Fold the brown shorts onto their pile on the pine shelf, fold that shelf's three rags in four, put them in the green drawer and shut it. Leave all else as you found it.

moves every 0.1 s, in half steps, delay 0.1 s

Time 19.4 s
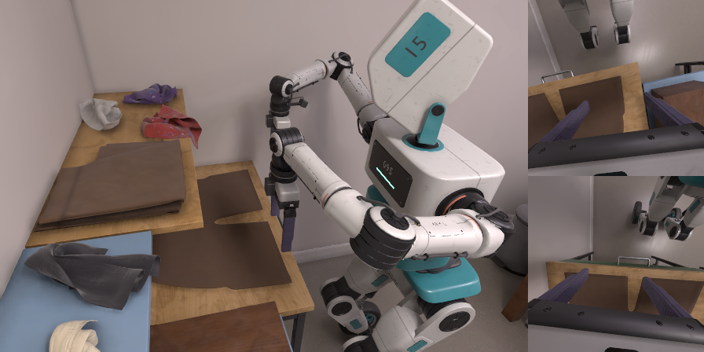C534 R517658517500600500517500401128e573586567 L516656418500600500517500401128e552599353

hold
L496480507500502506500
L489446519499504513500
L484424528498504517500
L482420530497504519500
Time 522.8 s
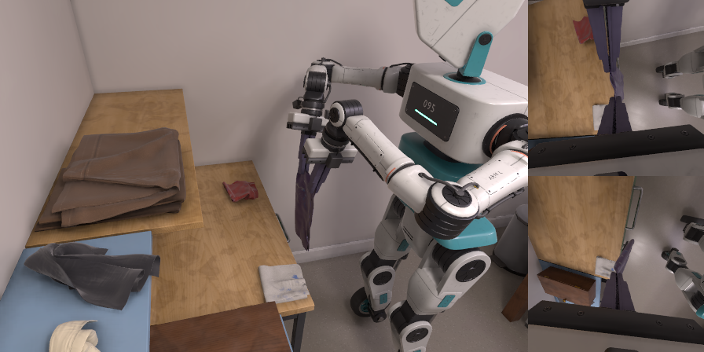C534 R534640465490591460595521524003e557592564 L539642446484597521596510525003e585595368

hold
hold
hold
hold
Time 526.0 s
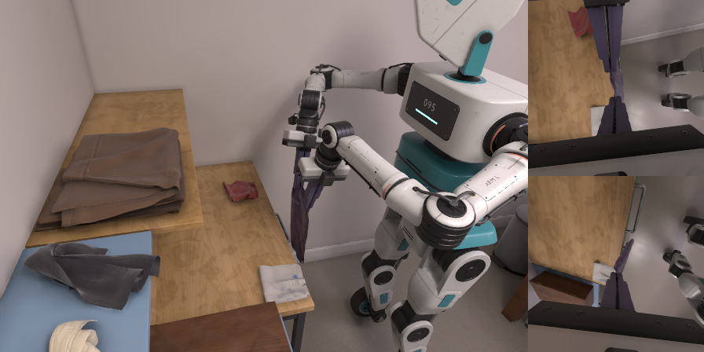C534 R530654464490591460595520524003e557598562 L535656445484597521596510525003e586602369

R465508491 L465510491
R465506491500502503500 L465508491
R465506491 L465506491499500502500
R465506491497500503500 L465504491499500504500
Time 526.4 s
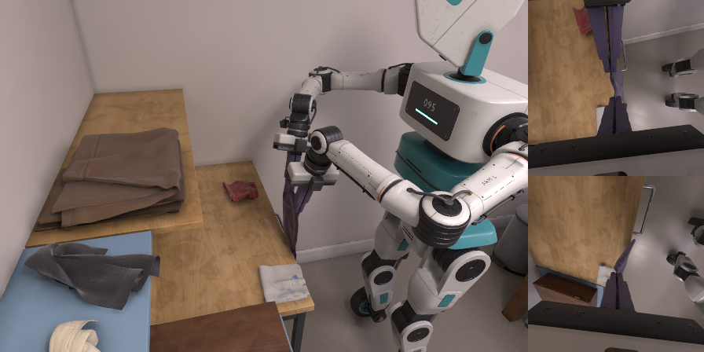C534 R522656462489591461595522524003e556599559 L527658443483596521596511525003e585602371

R467504492497500503500 L465504491
R467504492499500504500 L465504491499500504500
R465504491 L467504492
R467506492 L468506491
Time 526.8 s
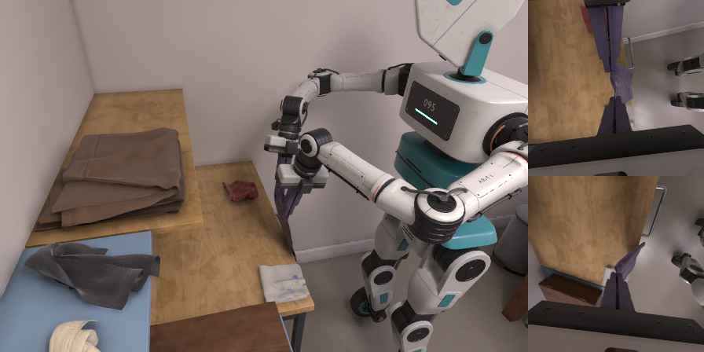C534 R515657460487591460594524524003e554600555 L520659441481596520596514524003e583602373

R467508492500502503500 L467508492500500503500
R468512491499500504500 L467510492499500504500
R470514492499500504500 L468514491
R470514492 L468514491500500503500
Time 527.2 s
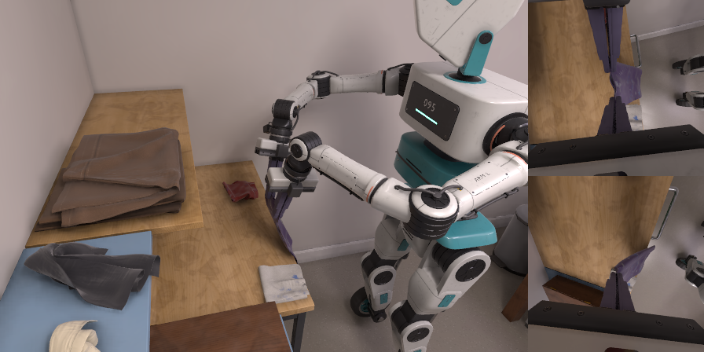C534 R508660458486590459594526524003e553601551 L512661439480596520596515524003e582602376

R468514491 L470514492500500503500
R470514492500500503500 L471514494499500504500
R471516494499500504500 L471516494
R473518495 L473518492
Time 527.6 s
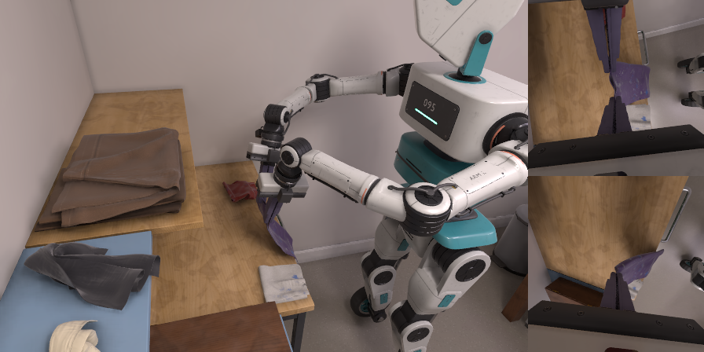C534 R501663456484590459593527524003e552602547 L506665438478596519595517524003e581603379

R474520493499502504500 L474520493500500503500
R474522493 L474522493499500504500
R477524493500500503500 L476524495499500504500
R476524495499500504500 L476526495
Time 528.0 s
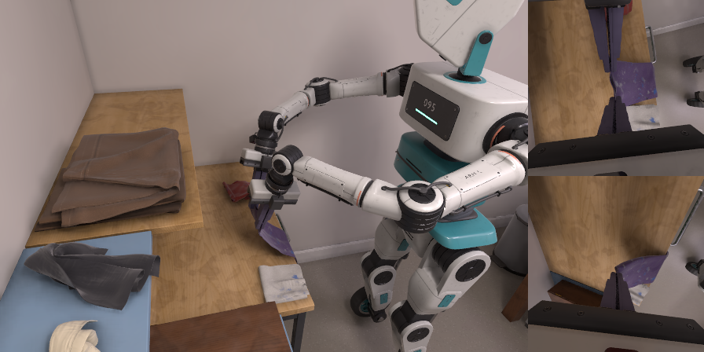C534 R496667455482590459593529523003e552604544 L501669437476595519595519524003e580604382

R477526496 L477526493499500504500
R478526494 L478526494
R480526493500500503500 L478526494499500504500
R481526494499500504500 L480528496
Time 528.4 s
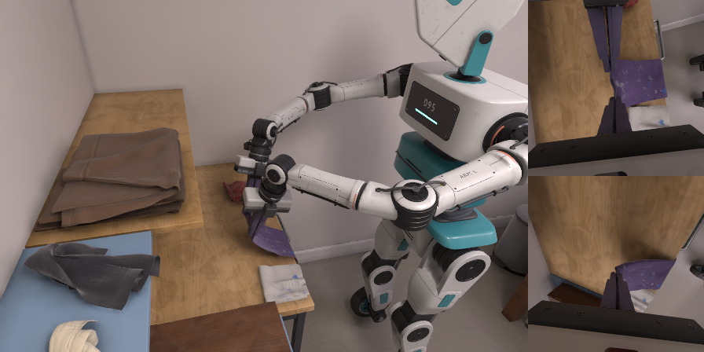C534 R490674454481589459592531523003e552607539 L495676435474595519595521524003e579607386

R481528497499500504500 L481528497499500504500
R481528497499500504500 L483528496
R481530494 L483528496
R483528496 L484528494500500503500
